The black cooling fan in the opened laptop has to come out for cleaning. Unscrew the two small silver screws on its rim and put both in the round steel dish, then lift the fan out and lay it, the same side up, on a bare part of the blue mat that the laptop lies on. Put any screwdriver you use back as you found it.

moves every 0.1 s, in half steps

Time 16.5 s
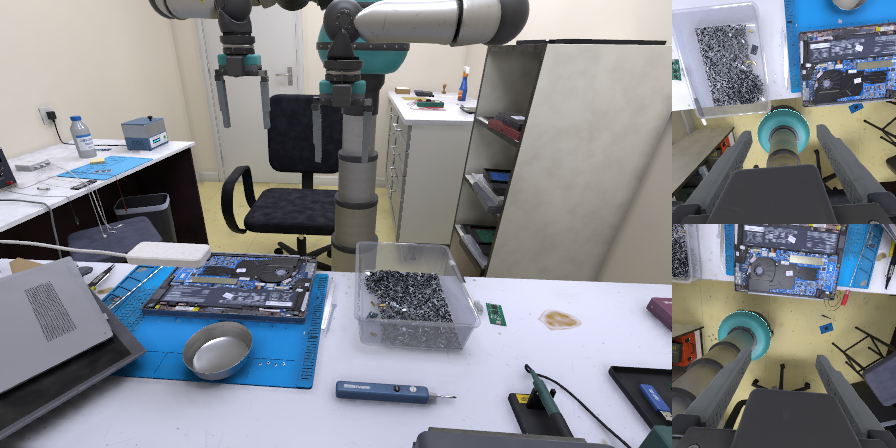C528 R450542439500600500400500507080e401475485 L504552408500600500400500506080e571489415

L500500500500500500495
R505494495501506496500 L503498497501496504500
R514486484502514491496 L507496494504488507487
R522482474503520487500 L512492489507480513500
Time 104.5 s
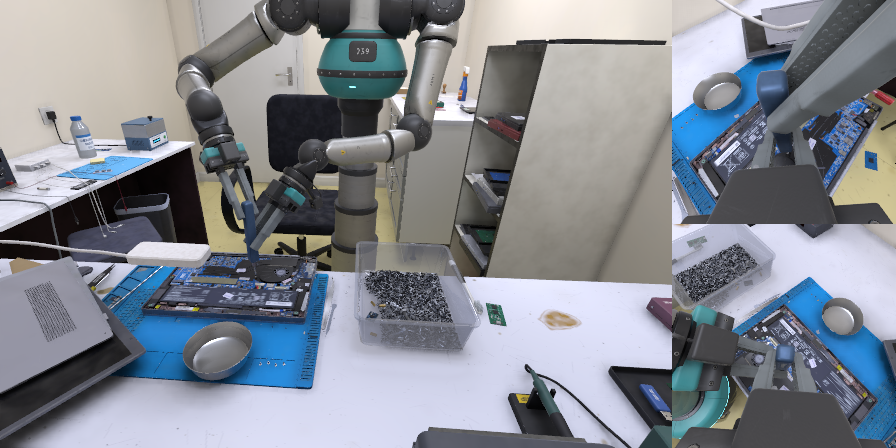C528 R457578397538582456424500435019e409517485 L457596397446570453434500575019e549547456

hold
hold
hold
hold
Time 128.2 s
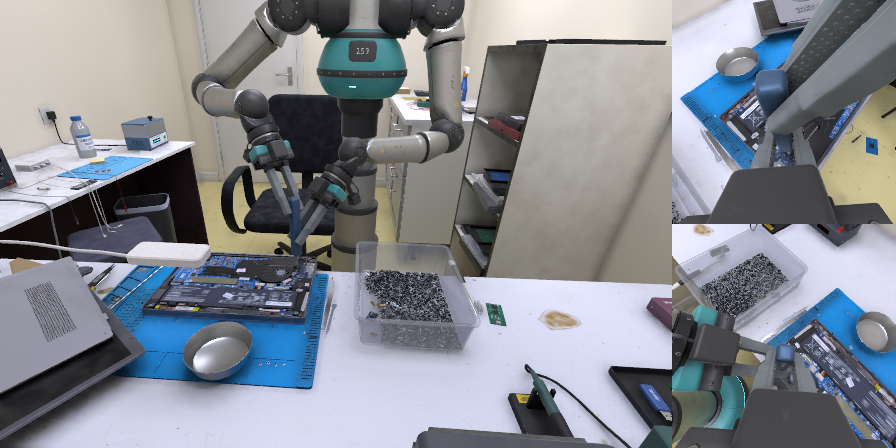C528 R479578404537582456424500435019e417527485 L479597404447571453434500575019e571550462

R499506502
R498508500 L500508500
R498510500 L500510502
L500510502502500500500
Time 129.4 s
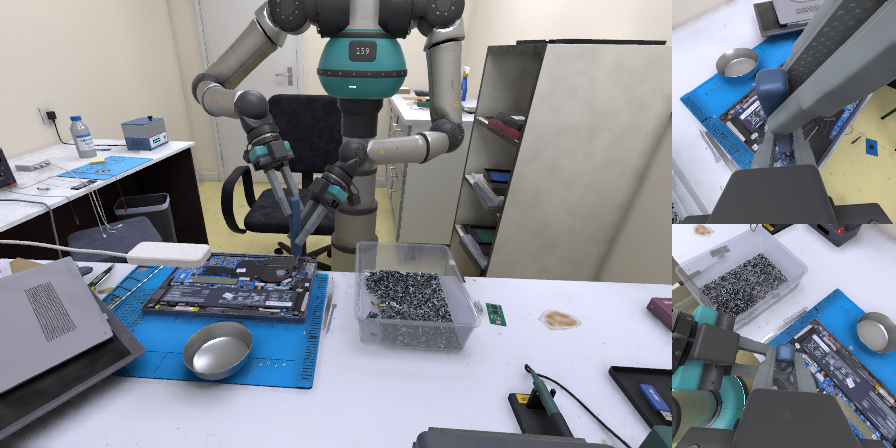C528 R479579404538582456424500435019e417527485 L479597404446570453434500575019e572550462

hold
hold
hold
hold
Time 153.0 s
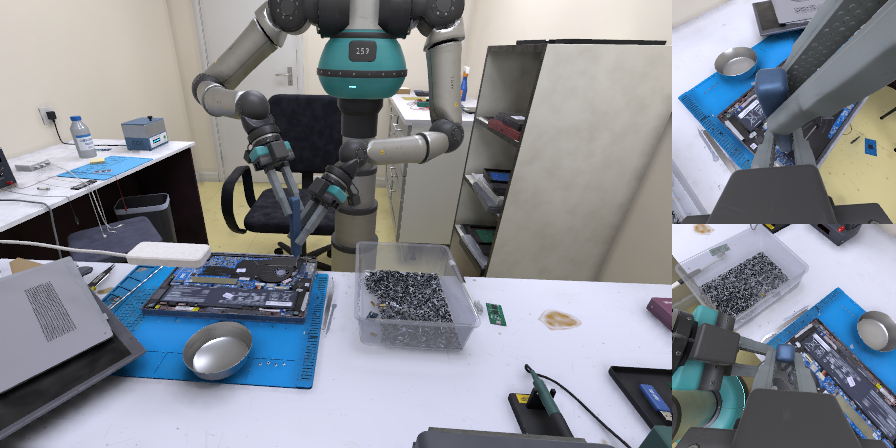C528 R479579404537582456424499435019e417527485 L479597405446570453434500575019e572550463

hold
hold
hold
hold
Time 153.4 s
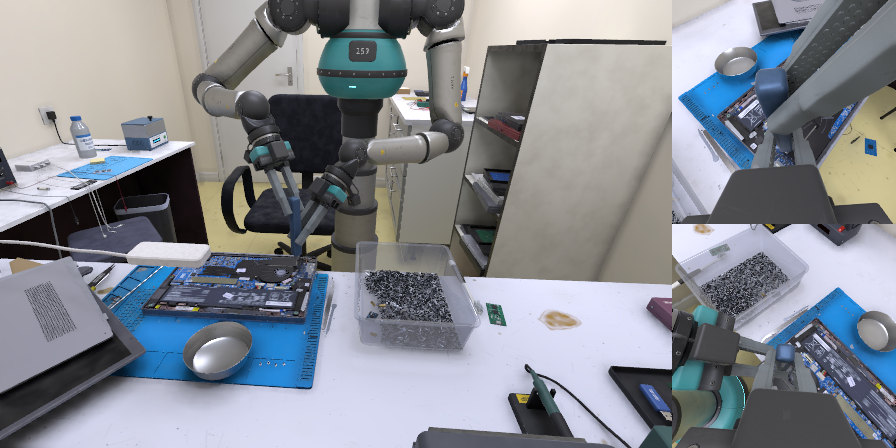C528 R479579405537582456424499435019e417527485 L479597405446570453434500575019e572550463

hold
hold
hold
hold
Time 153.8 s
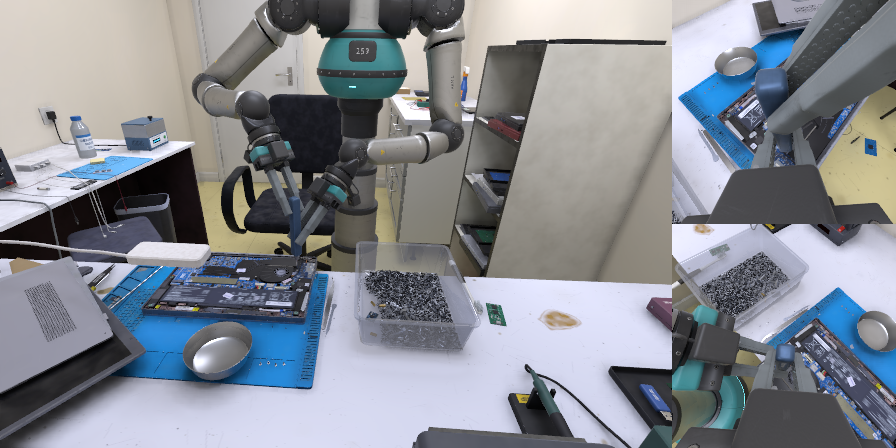C528 R479579405537582456424499435019e417527485 L479597405446570453434500575019e572550463

hold
hold
R500512502 L502512501
L502514501
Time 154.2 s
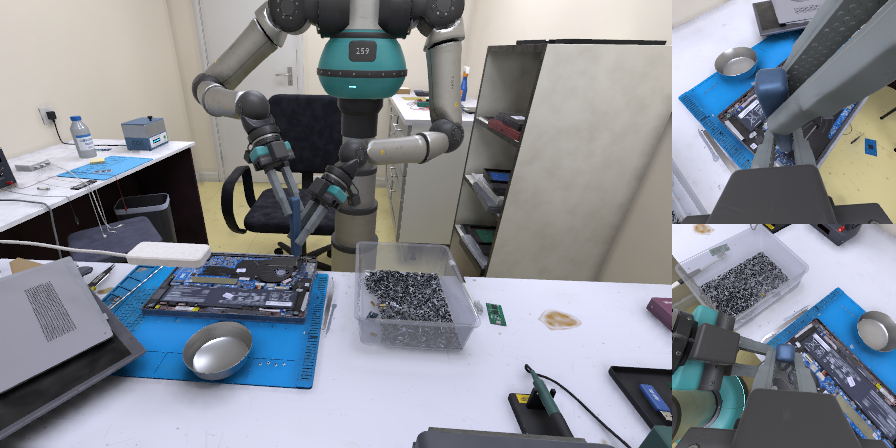C528 R479579405537582456424499435019e417527485 L479597405446570453434500575019e572550463

hold
hold
hold
hold
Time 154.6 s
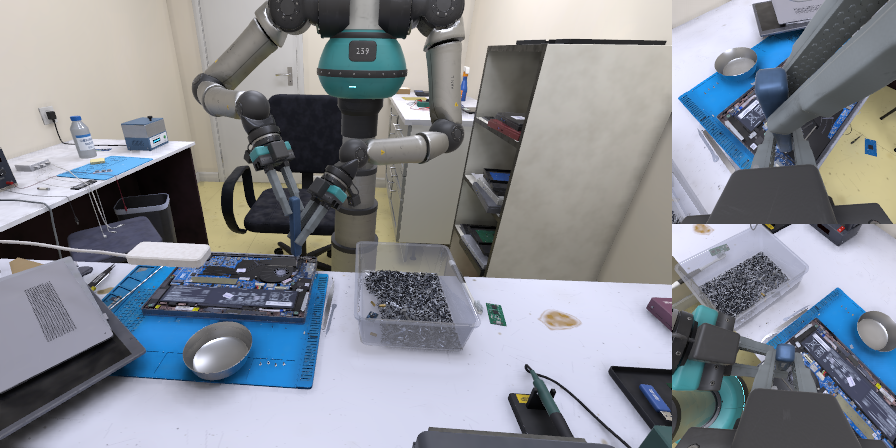C528 R479579405537582456424499435019e417527485 L479597405446570453434500576019e572550463

hold
hold
R500512502
hold
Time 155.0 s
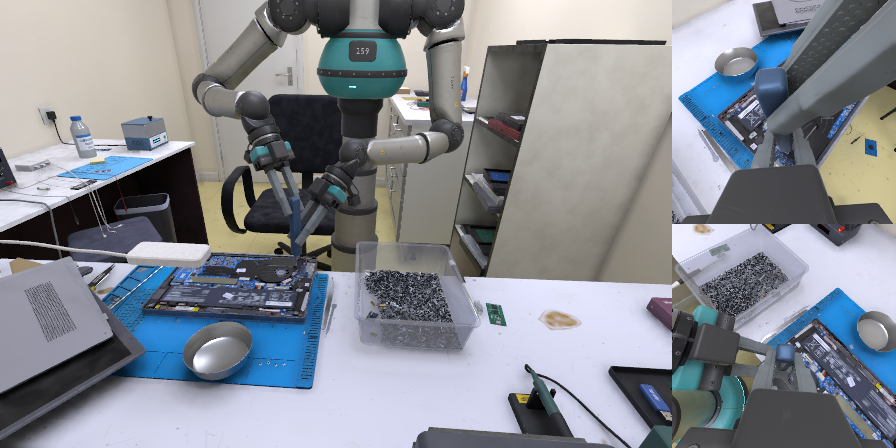C528 R479579404537582456424499435019e417527485 L479597405446570453434500575019e572550463

hold
hold
hold
hold
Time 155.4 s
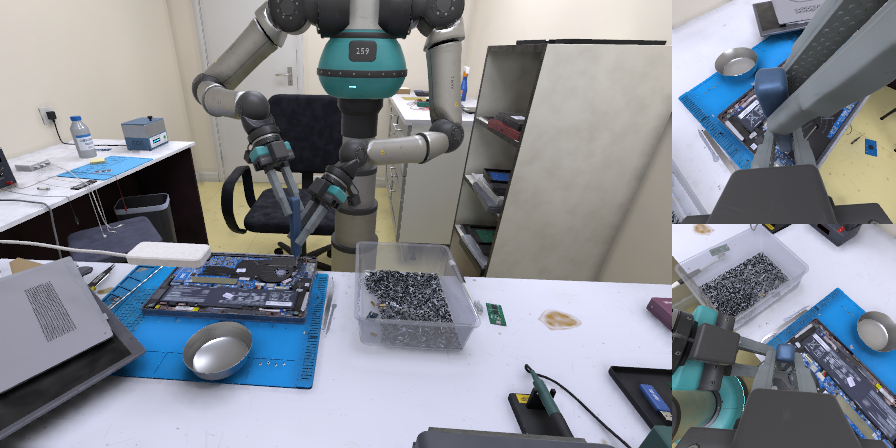C528 R479579404537582456424499435019e417527485 L479597405446570453434500575019e572550463

hold
hold
hold
hold
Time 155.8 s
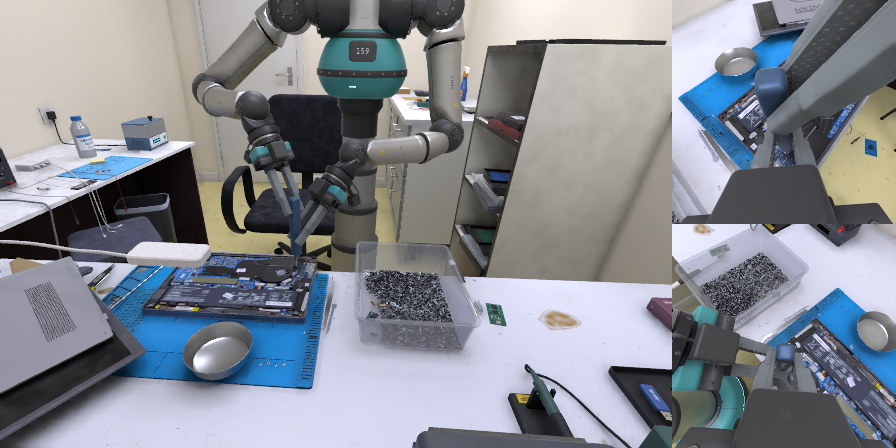C528 R479579404537582456424499435019e417527485 L479597405446570453434500575019e572550463

hold
hold
hold
hold
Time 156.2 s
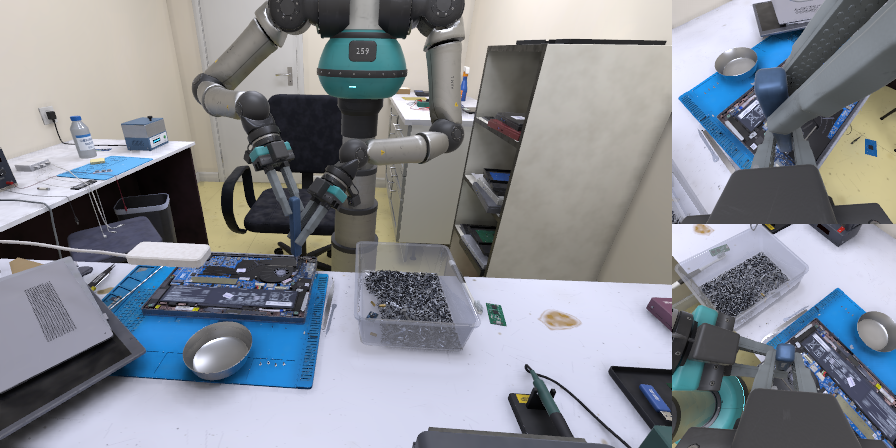C528 R479579404537582456424499435019e417527485 L479597405446570453434500575019e572550463

hold
hold
hold
hold
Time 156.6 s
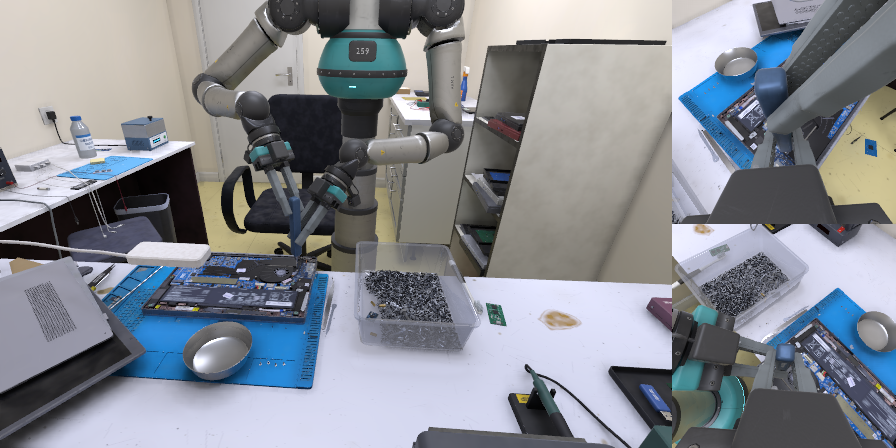C528 R479579404537582456424499435019e417527485 L479597405446570453434500575019e572550463

hold
hold
hold
hold
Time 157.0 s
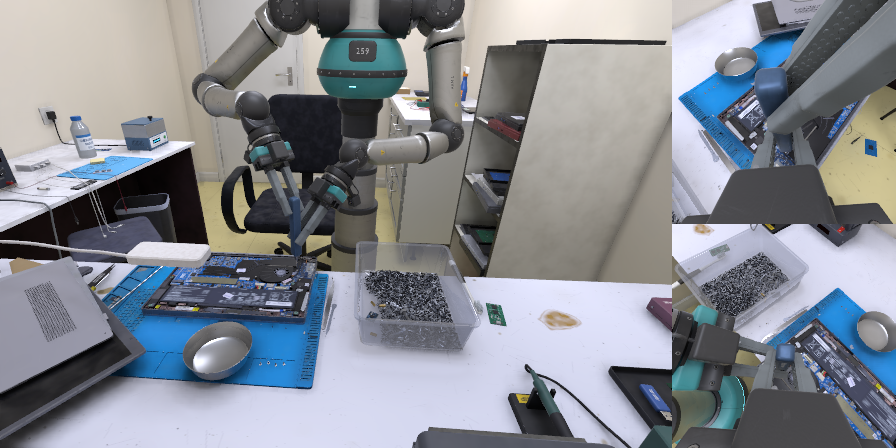C528 R479579404537582456424499435019e417527485 L479597405446570453434500575019e572550463

hold
hold
hold
hold
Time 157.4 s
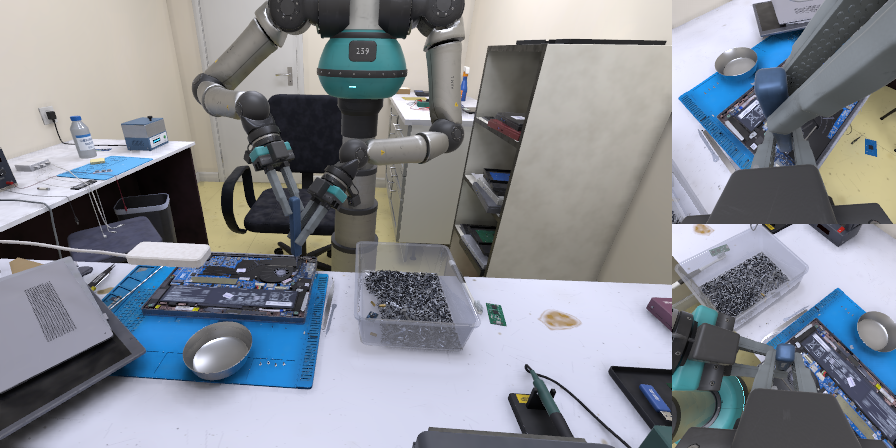C528 R479579404537582456424499435019e417527485 L479597405446570453434500575019e572550463

R500506502 L502508501
R500502500 L502502501
R500496500 L502496500
R500490498 L501490498500500498511
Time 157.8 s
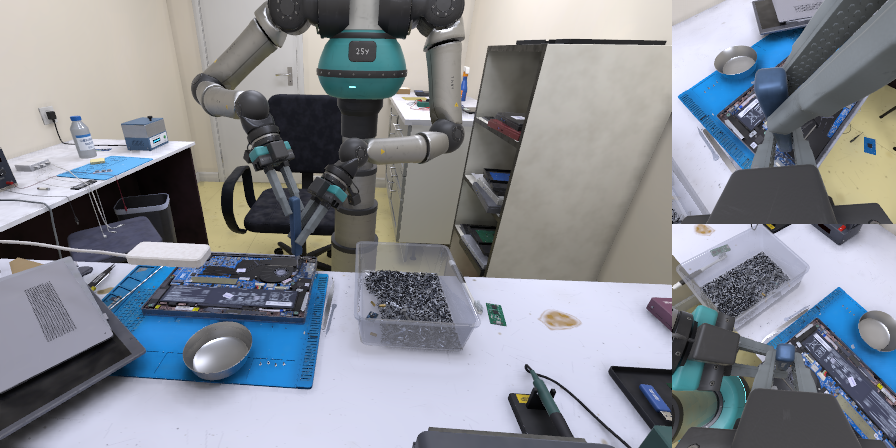C528 R479578404538582457424500435019e416527485 L479597405446571454434499575019e572550463

R500490498 L501490498
hold
R502498500
R500498502
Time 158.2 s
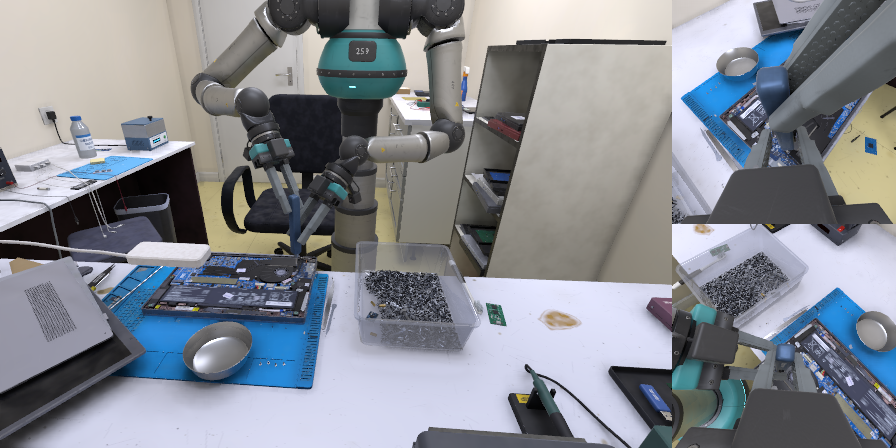C528 R479578404537582457424500435019e416527484 L480596404447571454434500575030e572550463

hold
R500500500
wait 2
R500502500
R500502498 L501502498
